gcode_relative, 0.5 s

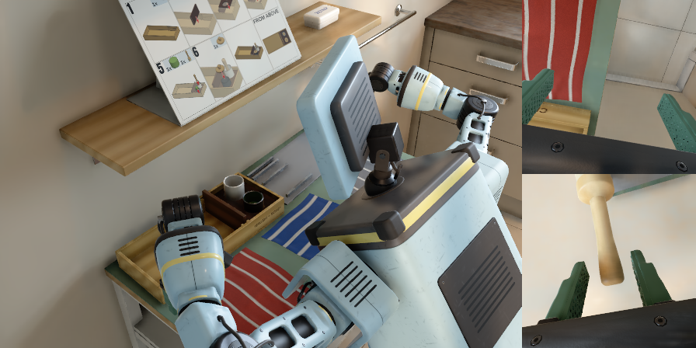R 663 -515 132, 79 0 -61, 1 100 0, 45. L 328 407 194, 0 0 -100, 0 100 0, 110. Base. Camera -299 819 1052, 57 -56 -61, -72 -69 -4

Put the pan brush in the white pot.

T1 G91 G1 X11.4 Y0.6 Z-3.2
